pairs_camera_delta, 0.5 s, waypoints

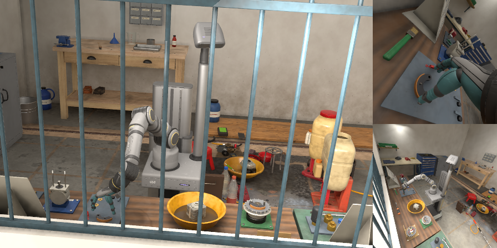R -337 350 1699, -5 94 35, -96 -14 23, 78, tips 13 -6 105, 18 84 105, 4 85 105. Base. Camera 1796, 5 -93 -35

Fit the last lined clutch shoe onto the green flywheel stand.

position x=-1 y=+30 z=+11 grip=+1 thumb thumb_x=+0 thumb_y=+0 thumb_z=+0 index index_x=+0 index_y=+0 index_z=+0 middle middle_x=+0 middle_y=+0 middle_z=+0 | base forward=+0 left=+0 turn_left=+0.0
